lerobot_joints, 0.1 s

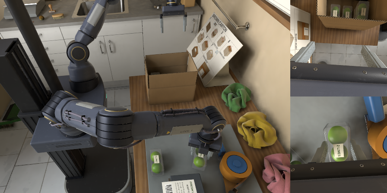R joints 35 53 40 68 -54 72 -55, 578 -355 929, 0 0 -100, 92 -40 0, 52. L joints 15 39 22 48 -11 95 -91, 579 264 1153, -2 -38 -93, -100 3 0, 110. Torso joints 562. Base. Camera 351 -725 1657, 4 71 -71, 99 -10 -5
{"right_j1.pos": 34.5, "right_j2.pos": 53.5, "right_j3.pos": 39.7, "right_j4.pos": 68.1, "right_j5.pos": -54.2, "right_j6.pos": 72.2, "right_j7.pos": -54.7, "right_grip.pos": 47, "left_j1.pos": 15.3, "left_j2.pos": 39.5, "left_j3.pos": 21.6, "left_j4.pos": 48.2, "left_j5.pos": -11.4, "left_j6.pos": 95.0, "left_j7.pos": -90.8, "left_grip.pos": 100, "t1.pos": 562.2, "forward.pos": 0.0, "left.pos": 0.0, "turn_left.pos": 0.0}

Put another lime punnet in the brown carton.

{"right_j1.pos": 32.6, "right_j2.pos": 49.2, "right_j3.pos": 40.9, "right_j4.pos": 65.8, "right_j5.pos": -51.1, "right_j6.pos": 78.1, "right_j7.pos": -56.5, "right_grip.pos": 41, "left_j1.pos": 15.3, "left_j2.pos": 39.5, "left_j3.pos": 21.6, "left_j4.pos": 48.2, "left_j5.pos": -11.4, "left_j6.pos": 94.9, "left_j7.pos": -90.8, "left_grip.pos": 100, "t1.pos": 562.3, "forward.pos": 0.0, "left.pos": 0.1, "turn_left.pos": 0.0}
